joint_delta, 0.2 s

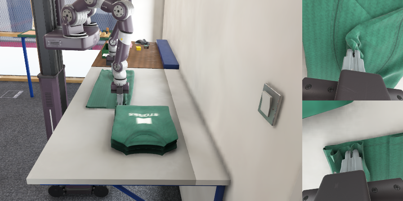R joints 25 56 38 97 0 -11 65, 305 -305 18, 0 0 -100, -100 0 0, 2. L joints 0 39 65 101 0 -25 90, 229 188 39, 1 0 -100, 100 0 1, 3. Torso joints 848. Base. Camera 390 -1601 632, 6 91 -41, 100 -5 5

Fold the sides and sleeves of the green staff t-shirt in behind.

R498487500510499503503498 L500477490519500513500502
